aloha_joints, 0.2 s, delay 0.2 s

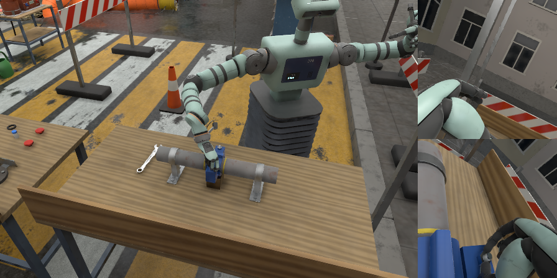R joints 15 78 -3 83 107 -66 0, 492 -530 944, 3 1 -100, 97 23 3, 5, tips 9 26 91, 16 51 93, 5 38 53. L joints 20 90 35 122 132 -57 94, 376 227 1350, 10 -95 -28, -99 -8 -10, 81, tips 13 10 103, 18 -89 104, 3 -89 105. Torso joints 251. Base. Camera 1329 -728 1760, -77 17 -61, 21 98 0
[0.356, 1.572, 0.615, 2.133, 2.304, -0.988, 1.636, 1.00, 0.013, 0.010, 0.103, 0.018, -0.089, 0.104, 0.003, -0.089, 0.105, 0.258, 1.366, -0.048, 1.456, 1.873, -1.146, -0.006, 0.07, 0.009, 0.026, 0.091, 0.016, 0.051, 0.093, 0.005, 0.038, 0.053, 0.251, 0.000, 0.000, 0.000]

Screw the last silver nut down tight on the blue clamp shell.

[0.356, 1.572, 0.615, 2.133, 2.304, -0.988, 1.636, 1.00, 0.013, 0.010, 0.103, 0.018, -0.089, 0.104, 0.003, -0.089, 0.105, 0.255, 1.366, -0.048, 1.460, 1.865, -1.139, 0.004, 0.12, 0.009, 0.023, 0.091, 0.016, 0.054, 0.092, 0.005, 0.037, 0.053, 0.251, 0.000, 0.000, 0.000]
